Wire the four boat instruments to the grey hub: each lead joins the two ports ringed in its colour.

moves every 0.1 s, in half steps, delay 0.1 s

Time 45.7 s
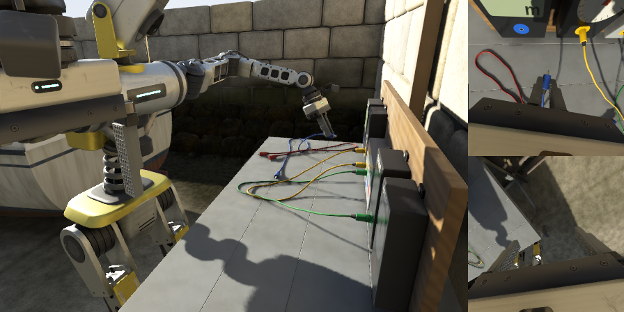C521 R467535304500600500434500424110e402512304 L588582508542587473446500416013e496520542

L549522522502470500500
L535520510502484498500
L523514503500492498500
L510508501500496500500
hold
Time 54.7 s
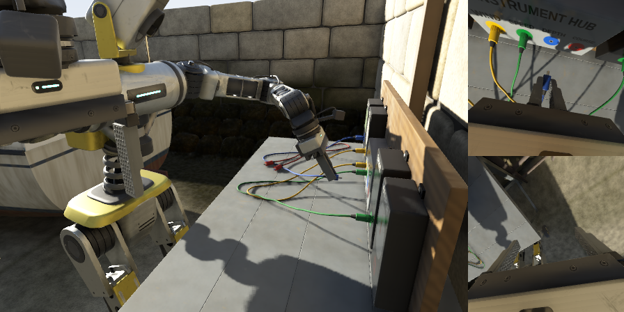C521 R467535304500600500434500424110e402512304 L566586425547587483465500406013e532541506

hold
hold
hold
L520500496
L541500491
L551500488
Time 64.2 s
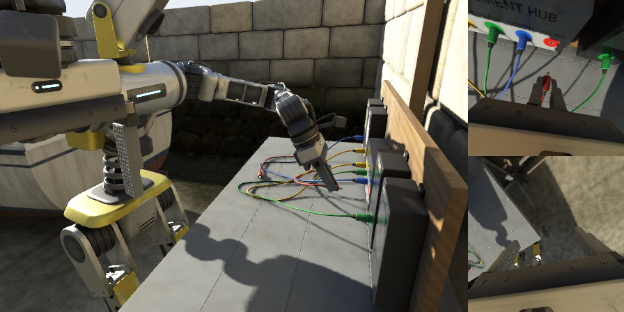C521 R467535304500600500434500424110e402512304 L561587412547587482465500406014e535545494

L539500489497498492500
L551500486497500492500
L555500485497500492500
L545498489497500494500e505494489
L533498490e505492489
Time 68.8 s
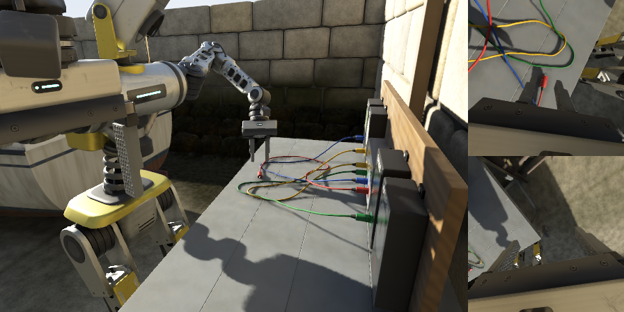C521 R467535304500600500434500424110e402512304 L520591471496587450400500507035e479511546

L500544498
L500550498500502500500
L500542498
L500528500
L500512500
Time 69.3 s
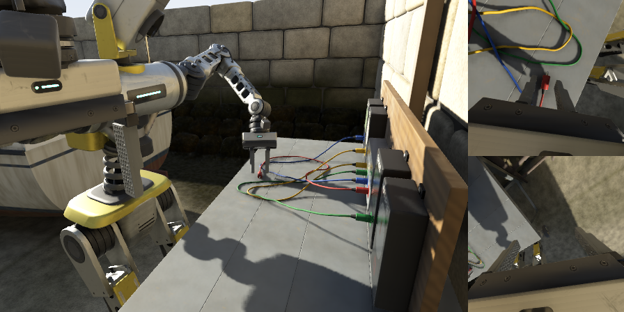C521 R467535304500600500434500424110e402512304 L520602471496587450400500508035e486513545

L500504500
hold
L500500500500500500464
hold
hold
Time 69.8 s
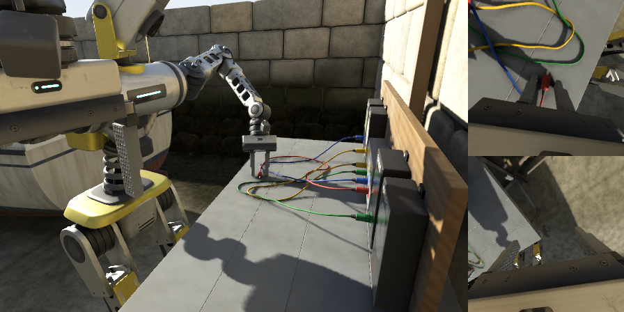C521 R467535304500600500434500424110e402512304 L520604471496587450400500508014e487514545

hold
hold
hold
L500490500
L501476494500498500500
L504452479500492500500
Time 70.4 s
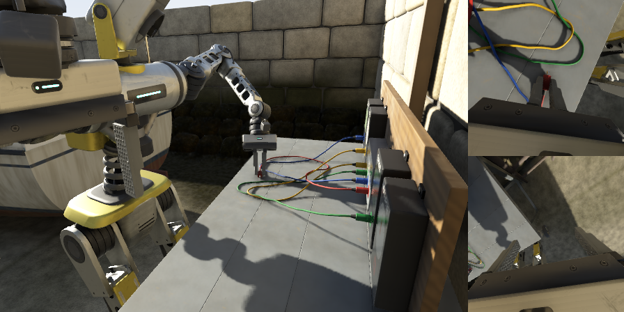C521 R467535304500600500434500424110e402512304 L520602471496587450400500508014e486514545

L507432461500488500500
L517430438500482500500
L531438418500476500500
L549460406498472500500
L562480398498470500500
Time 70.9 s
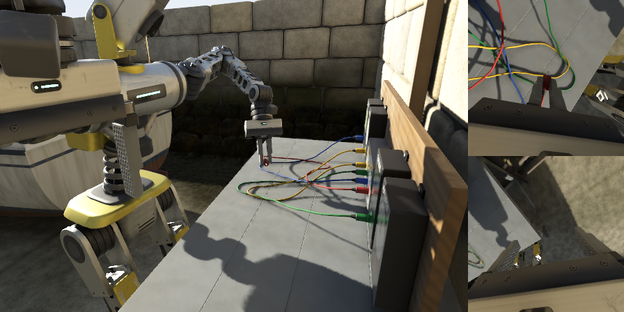C521 R467535304500600500434500424110e402512304 L525586455504587451400500492013e489515544

L560490392498468500500
L547494390500466500500e616568422
L526496384500462500500
L510496378500460500500
L497496375498458500500
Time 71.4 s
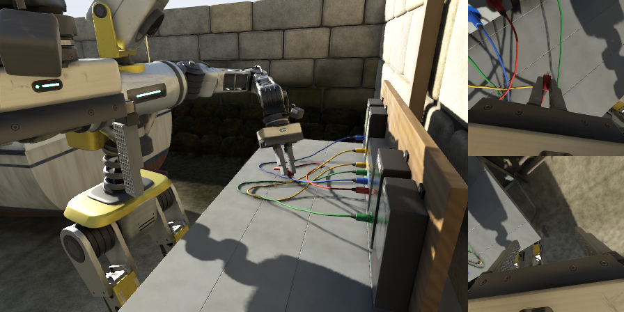C521 R467535304500600500434500424110e402512304 L536584425519587454408500462013e520533526

L493494374498458500500
L491494374500460500500
L489496376500460500500e536524331
L489496376498460500500e516512333
L489494376498460500500
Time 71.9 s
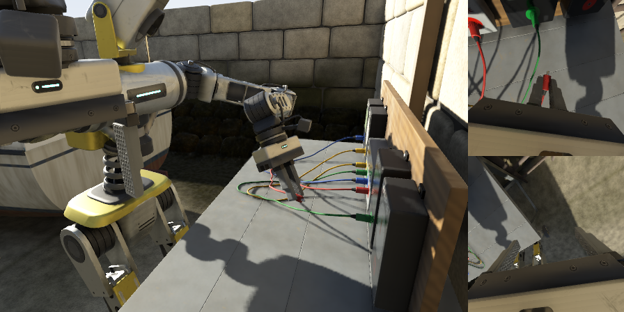C521 R467535304500600500434500424110e402512304 L535582391535587465429500430013e537546483

L490494378500460500500
L492498382500462500500
L500504395498468500500
L508510414498474500500
L518518435498482500500
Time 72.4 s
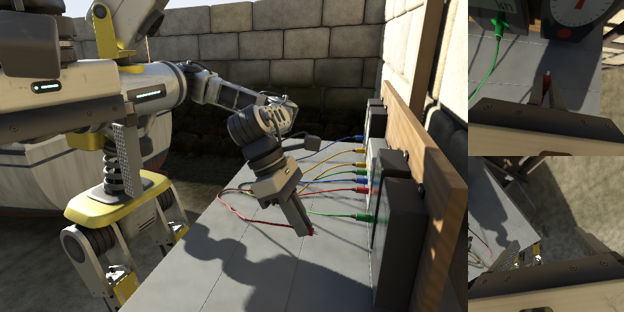C521 R467535304500600500434500424110e402512304 L533582361545587479457500410013e531546443

L526522451498490500500
L522520467498494500500
L516514482500496500500
L507506491
L502502498
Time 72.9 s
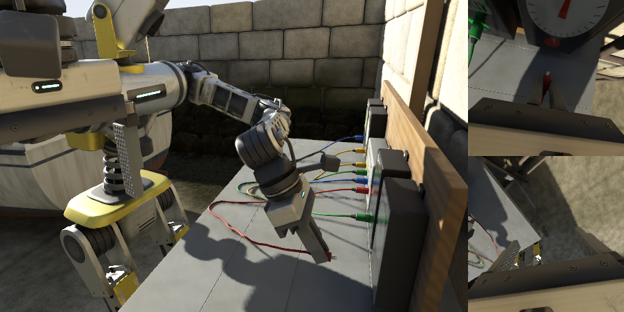C521 R467535304500600500434500424110e402512304 L538587351547586483466500406013e524546431

hold
hold
hold
L519500494e502490500
L541500489e502484496
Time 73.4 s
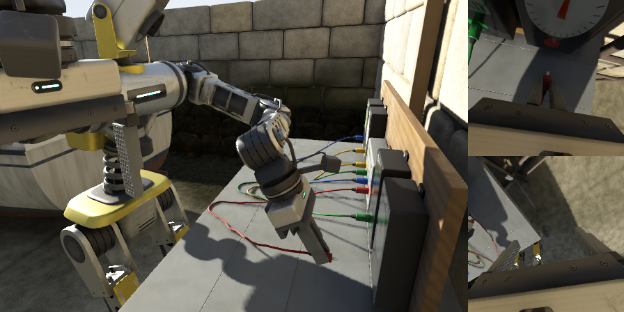C521 R467535304500600500434500424110e402512304 L539587350547586482465500406013e524546431

L553500488
L551502488
L541500489
L531498490498500500500
L525498491
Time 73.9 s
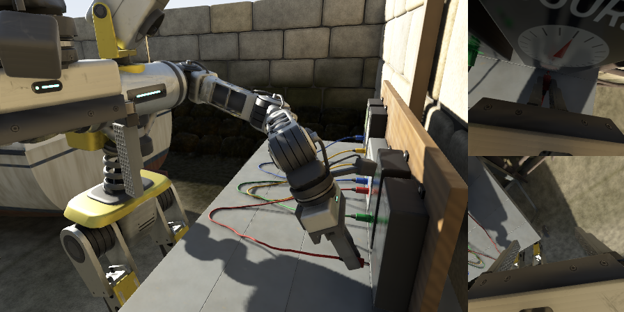C521 R467535304500600500434500424110e402512304 L551587347547587483465500406013e523543429

L521500491500500500500
L523500491
L525500491
hold
L517500494
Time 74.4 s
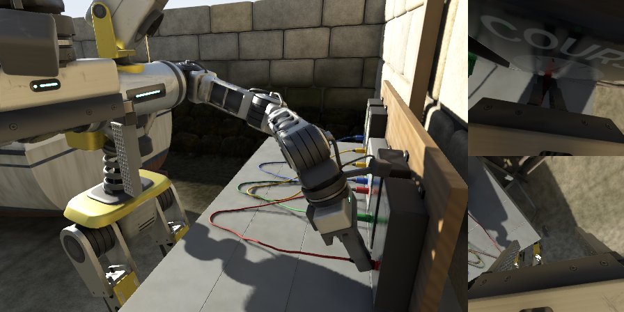C521 R467535305500600500434500424110e402512304 L554587346545588483465500406014e522541427

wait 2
L508500497
L498500500
L496500500
L496500500
hold
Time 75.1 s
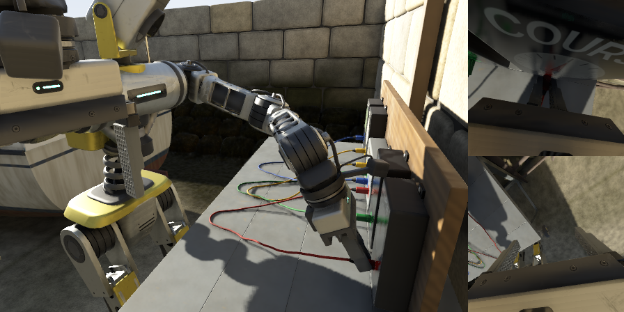C521 R467535304500600500434500424110e402512304 L554587346547587482465500406013e522542428

hold
L496500500500500500522
L498500500
hold
L498498500
L490490503
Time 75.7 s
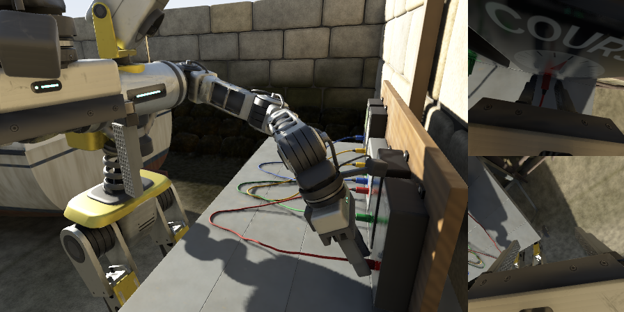C521 R467535304500600500434500424110e402512304 L554587346547586482465500406035e522542428

L481478508500500500508
L465462514
L452450518500500502527
L438446521e514480512
L433446526500500500528
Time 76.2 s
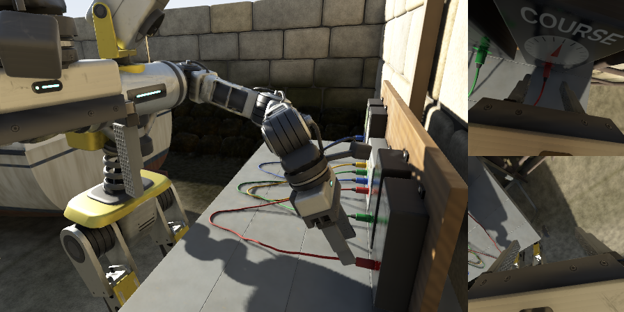C521 R467535304500600500434500424110e402512304 L546579349547587482465499406070e525541430

L431450526
L436458524502500500512
L452468518
L467478512
L485490506
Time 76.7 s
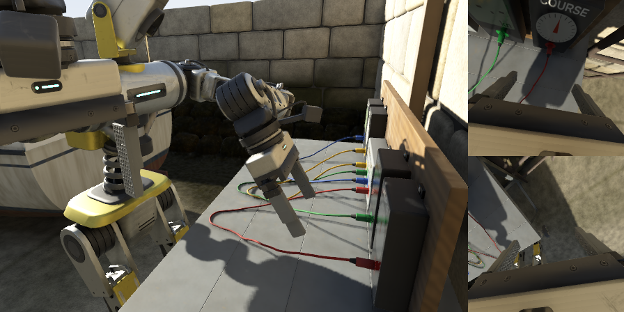C521 R467535304500600500434500424110e402512304 L530567355547586482465500406110e526537431

hold
hold
hold
hold
hold
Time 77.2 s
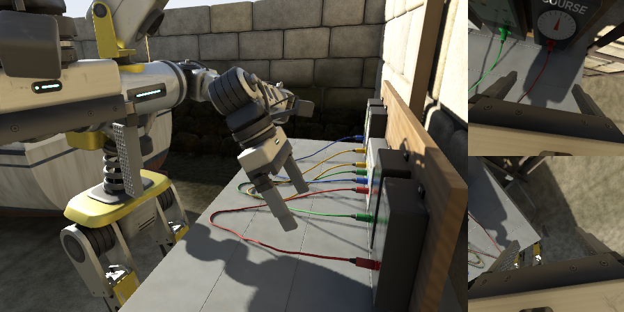C521 R467535304500600500434500424110e402512304 L528565356547587482465500406110e526537431

hold
hold
hold
hold
hold
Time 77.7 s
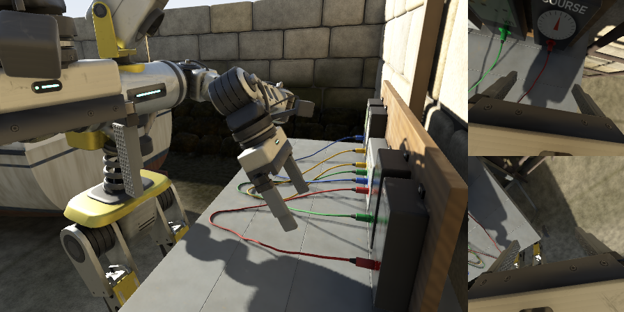C521 R467535304500600500434500424110e402512304 L528565356547587482465500406110e526537431

done
